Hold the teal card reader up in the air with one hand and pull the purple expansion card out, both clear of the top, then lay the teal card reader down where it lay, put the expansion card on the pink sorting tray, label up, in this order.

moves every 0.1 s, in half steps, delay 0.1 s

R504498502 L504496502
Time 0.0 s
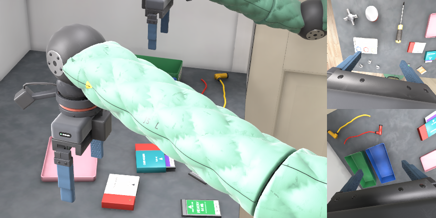C531 R503642579500600500473500404110e618633609 L472635420500600500527500596110e574592344

R502498500
R502502494498504500500
R499508486498510500500e487498485
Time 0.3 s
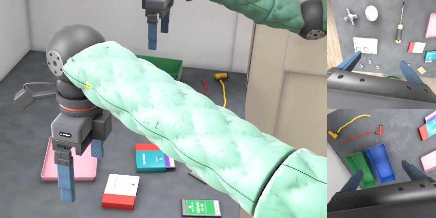C531 R503642579500600500473500404110e618633609 L473635420500600500527500596110e574592344

R498516474496518500500e486500481
R495522466494526500500e486502477 L502496502
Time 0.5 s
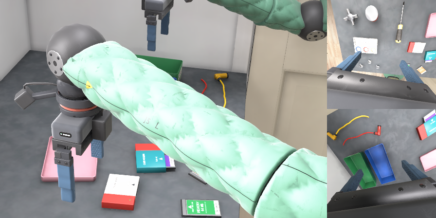C531 R503643578500600499470499405110e618634608 L473635420500600500527500596110e574592344

R494530454492532499500e485508469
R494536444492538499500e485508463 L502496502
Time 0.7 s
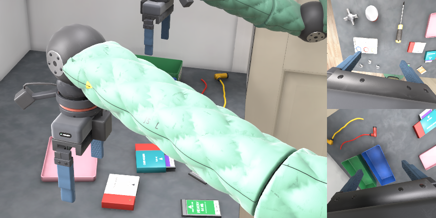C531 R502645574500600498462498408110e617634606 L473635420500600500527500596110e574592344

R491540437492542499500e485510459
R493542432490546497500e487510457
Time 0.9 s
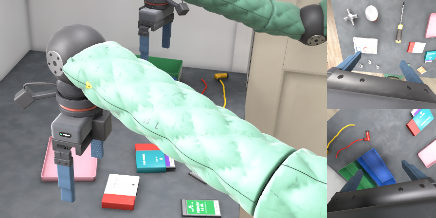C531 R501649568500600495450496414110e617636603 L473635420500600500527500596110e574592344

R494546424488550495500e486512453
R496544422490550495500e486512453
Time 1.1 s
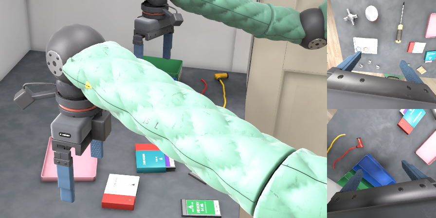C531 R500654561501600491436494423110e616637599 L472635420500600500527500596110e574592344

R498546420489552493500e486512453
R498542422489550493500e486510453
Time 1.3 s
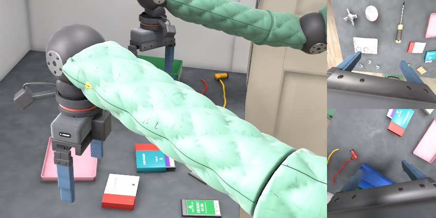C531 R499659553501599487423493436110e616639595 L472635420500600500527500596110e574592344

R500540424489548491500e488508455
R502536428489546491500e488506455
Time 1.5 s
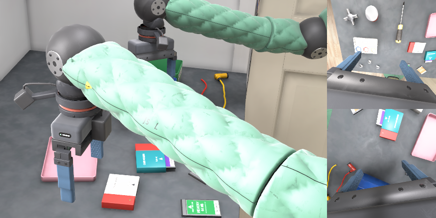C531 R499664545501599484413493452110e616641591 L472635420500600500527500596110e573592344

R503530436491542491500e489506459
R504524444493536493500e489504463
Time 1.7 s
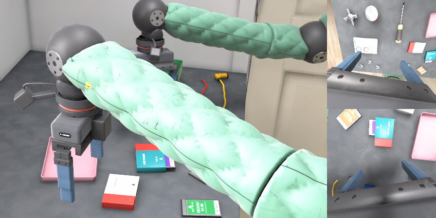C531 R498668537502598480406495467110e616642587 L472635420500600500527500596110e573592344

R504520454494530494500e489502469
R503516462494524494500e490498475
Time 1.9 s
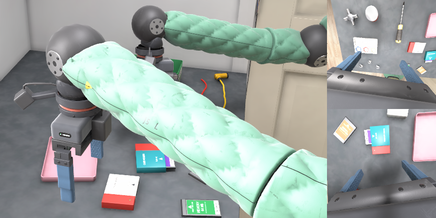C531 R498671531502597477402497480110e616643584 L473635420500600500527500596110e573592344

R504510474496516496500e488496479
R503504488498508498500e487496485
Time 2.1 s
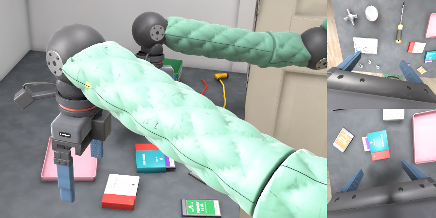C531 R499673527502597475401499489110e616644582 L472635420500600500527500596110e573592344

hold
hold
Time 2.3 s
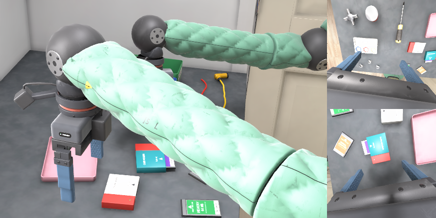C531 R499674525502597474400500493110e616644581 L472635420500600500527500596110e573592344

hold
hold
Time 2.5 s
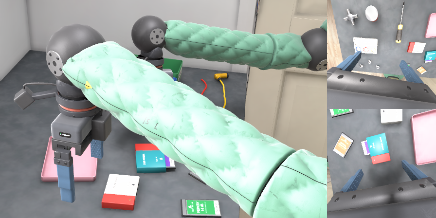C531 R499674525502597474400500493110e616644581 L472635420500600500527500596110e573592344

hold
R504494502
R506494502
hold
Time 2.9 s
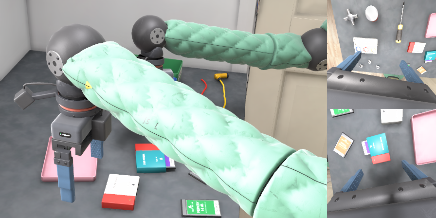C531 R499673525502597474400500493110e616644581 L472635420500600500527500596110e573592344

hold
R502496502
hold
R502504500500500500482
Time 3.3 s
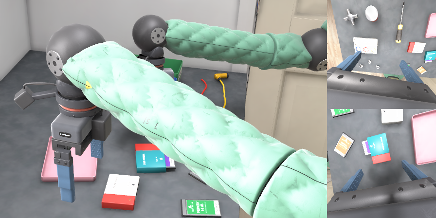C531 R499673525502597474400500493110e616644581 L472635420500600500527500596110e573592344

R504520496
R503536492
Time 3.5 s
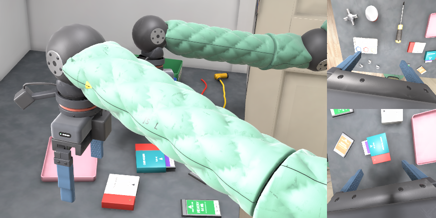C531 R499674525502597474400500493102e616644581 L472635420500600500527500596110e573592345

R505548490
R503550488
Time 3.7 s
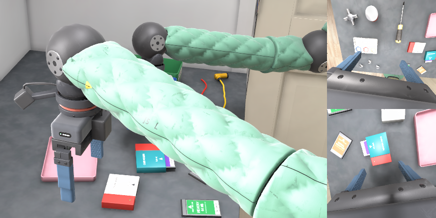C531 R499679524502597474400500493092e617645580 L472635420500600500527500596110e573592344

R505552488
R503544490
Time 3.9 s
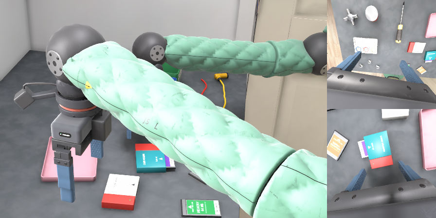C531 R499685522502597474400500493092e618646578 L472635420500600500527500596110e573592345

R503536492
R502520494
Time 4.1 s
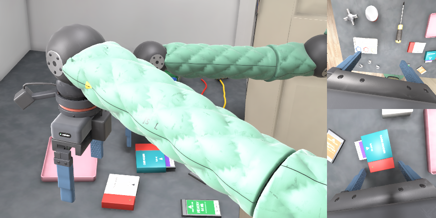C531 R499689521502597474400500493092e618647577 L472635420500600500527500596110e573592345

R504508498
hold
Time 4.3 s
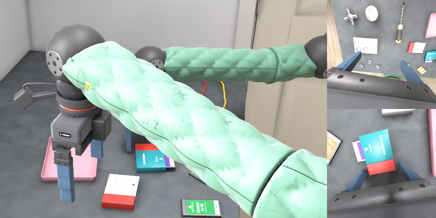C531 R499692521502597474400500493092e619647576 L472635420500600500527500596110e573592345

hold
R502496502500498500460
R502496502500498500460
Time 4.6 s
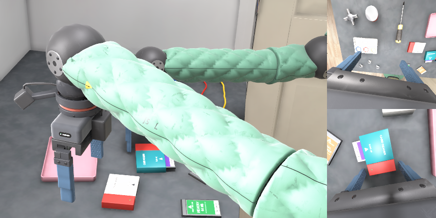C531 R500692521502597474400500493092e619648576 L473635420500600500527500596110e573592345

R502496502500500500460
R502498502500502500460
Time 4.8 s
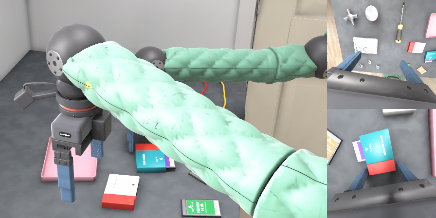C531 R500692521502597474400500492071e619647576 L473635420500600500527500596110e573592345

R502498502500500500490
R502498502500500500490
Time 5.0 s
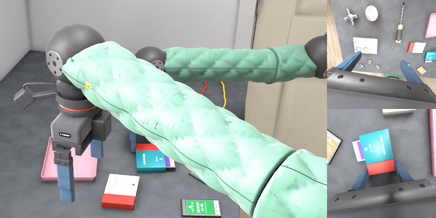C531 R500692521502597474400500493070e619648576 L473635420500600500527500596110e573592345

R502498502500500500490
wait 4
R502490502 L520500528500500506500
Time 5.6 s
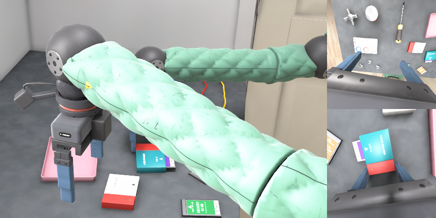C531 R500692521502597474400500492070e619647576 L472635420500600500527500596110e573592345

R502482502 L541506557503498510500
R502474500 L557510582503498514500
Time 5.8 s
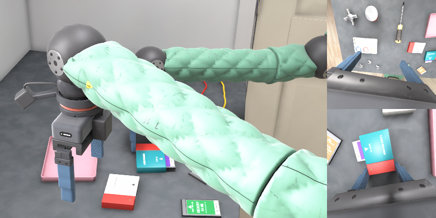C531 R500691521502597474400500492070e619647576 L473635422499600500527500596110e574593344

R502468500 L561510589503498516500
R502462500e480486502 L568514595503498518500
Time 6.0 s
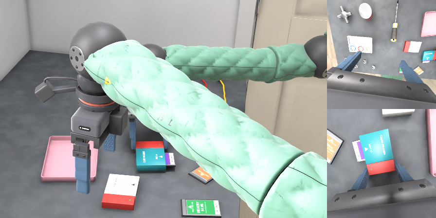C531 R499689521502597475400500492070e618647576 L479637430494600501526500596110e575595344

R502460502 L564512593505496518500
R502456502 L564512593505496516500
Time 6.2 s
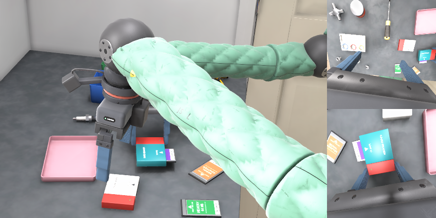C531 R499686521502597475400500492070e618647577 L485639440488599502526501597110e577599345

R502450500498502500500 L564512595505498516500
R502448500498506500500 L566514595503498516500
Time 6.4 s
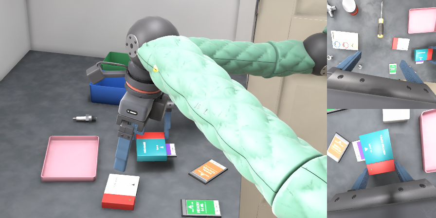C531 R500682521502597475400500492070e617646578 L492640449482598504524501597110e578602347

R506448500500510500500 L564512593503498518500
R508450499500514500500 L564512593503498518500
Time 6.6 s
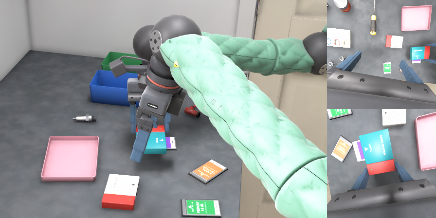C531 R500677521502597474400500494070e617646578 L498642458476597505523501597110e578607350

R508452501500518500500 L565514591503498516460e496544546
R508458501500518500500 L563512591505498516460
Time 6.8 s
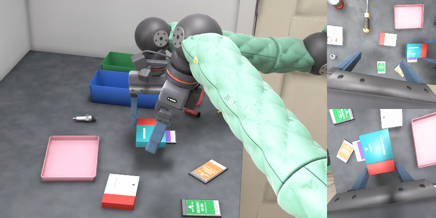C531 R500672521500597474400500499070e617646577 L505643468470595506522501597110e578612355

R508464499500518500500 L566512595505498518460
R508470499500516500500 L566514597503498518474
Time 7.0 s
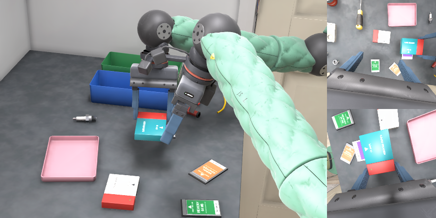C531 R501668521498597474400500506070e617646577 L511645477465593507522501598089e578616359

R506474502500516500500 L560514596503498518500
R506478502498512500500 L539518589503498516500
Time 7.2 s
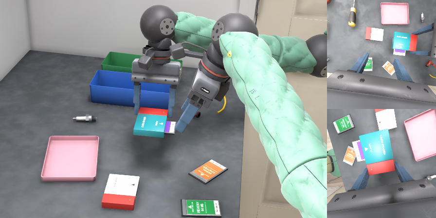C531 R501665521497597475401500512070e618647576 L518647487459591508521501598070e578622366

R506482502498508500500 L516524581503498514500e491538567
R504490500500504500500 L490524553e488520547
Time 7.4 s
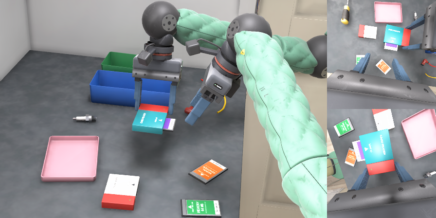C531 R502663521496597474401500517070e618647575 L522648496454588509520500598063e578627373

R502494500 L472518524e488504525
L474508506
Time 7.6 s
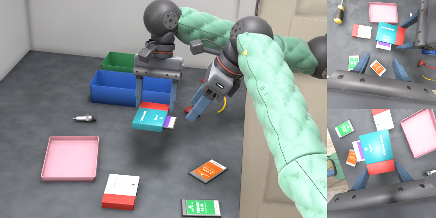C531 R502662521495597474402500518070e618647575 L522651502451587509519501598063e577630378

L488502503
hold
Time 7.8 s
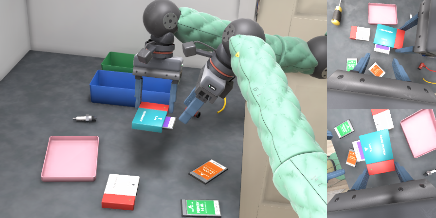C531 R502662521495597475402500518070e618647575 L518653503451587509519500598063e577629379

hold
hold
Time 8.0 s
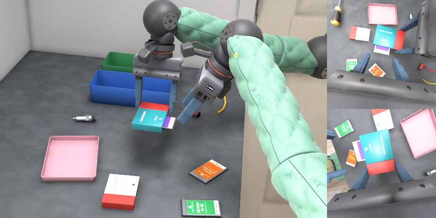C531 R502662521495597475402500518070e618647575 L518653503451587509519500598063e577629379

hold
hold
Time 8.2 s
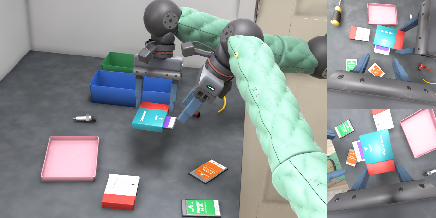C531 R502662521495597475402500518070e618647575 L518653503451587509519500598063e577629379

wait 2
R502496498 L504496500
hold
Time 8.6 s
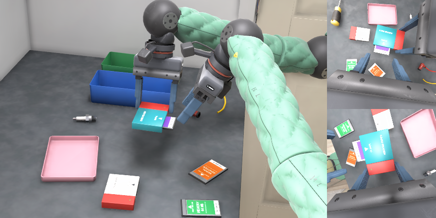C531 R502662521495597475402500518070e618647575 L518653503451587510519500598063e577629379

hold
hold
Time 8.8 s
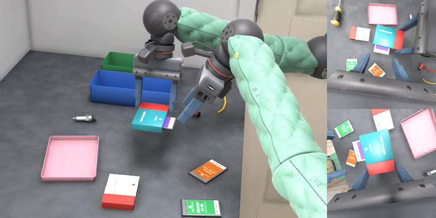C531 R502662520495597475402500518070e618647575 L518653503451587509519500598063e577629379

L492506503
L482516505
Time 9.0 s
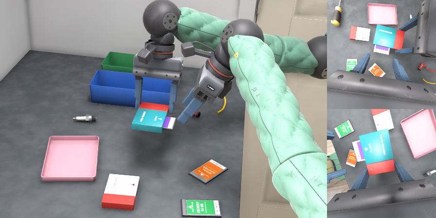C531 R502662520495597475402500518070e618647575 L518653503451587509519500598063e577629379

L476524506
L476526506
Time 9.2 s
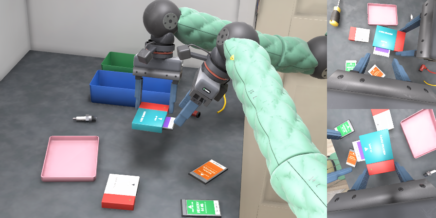C531 R502662520495597475402500518070e618647575 L515655504451587509519500598063e577630379

L478524506502498502500
L482518505
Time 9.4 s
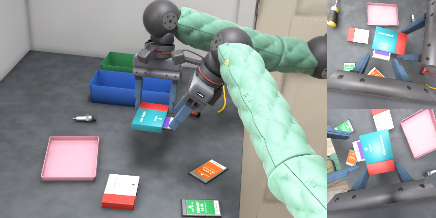C531 R502662520495597475402500518070e618647575 L513659504451587509519500598063e577630380

hold
hold
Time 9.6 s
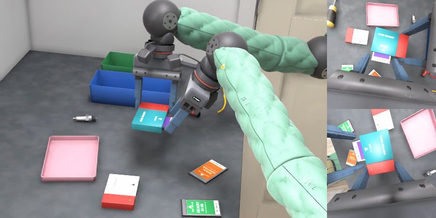C531 R502662520495597475402500518070e618647575 L511661504451586510519500598063e577631381

L502496502
L502498502500500500460
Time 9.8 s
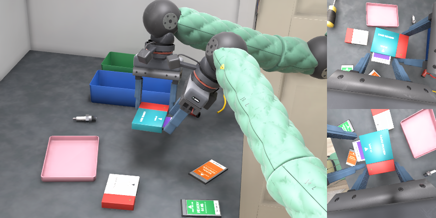C531 R502662520495597475402500518070e618647575 L511661504451586510519499598063e577631381

L502498502500500500460
L502496502500500500460
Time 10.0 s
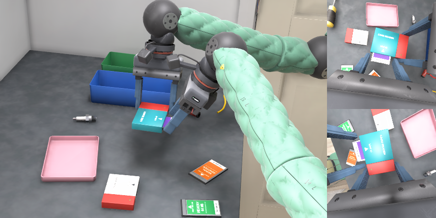C531 R502662520495597475402500518070e618647575 L511661504451586510519499598054e577631381

L502496502500500500490
L502496502500500500490
L502496502500500500490
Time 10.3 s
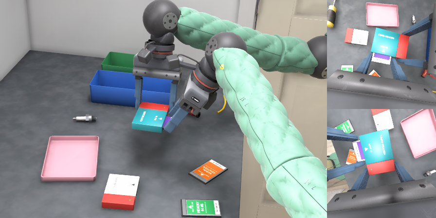C531 R502662520495597475402500518070e618647575 L511661504451587510518499598053e577631381

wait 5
R502496500500502500500e490494503 L508498501
R502496500500504502500 L514498501500500498500
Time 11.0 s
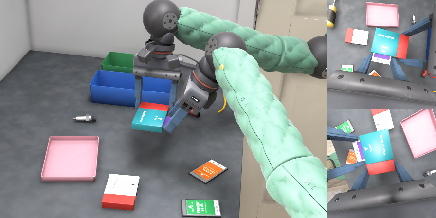C531 R502662520495597475402500518070e618647575 L511661504451587510519500598053e577631381

R500496502500506502500 L518498501
R498494502498508502500 L524496500
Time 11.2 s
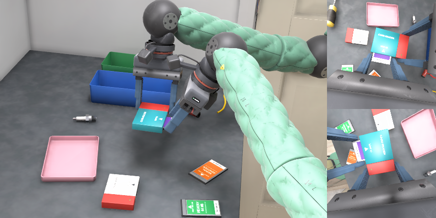C531 R502662520496597475402500518070e618647576 L511661504451587510518499598053e577631381

R496494502498506502500 L536496497
R496496504500504502500 L548496496500502500500e507500489
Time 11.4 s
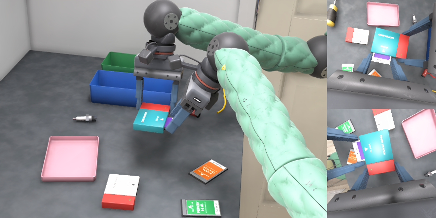C531 R502662520496597475402501518070e618647576 L512661504451586509518499598053e578631380

R500496502500500500500 L554498494e513500485
L557498491
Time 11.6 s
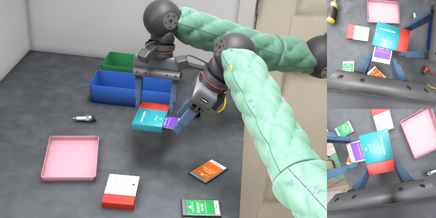C531 R502662520495597475402500519070e618647576 L516661503451587509518500598053e579632379

L563498489
L561498491
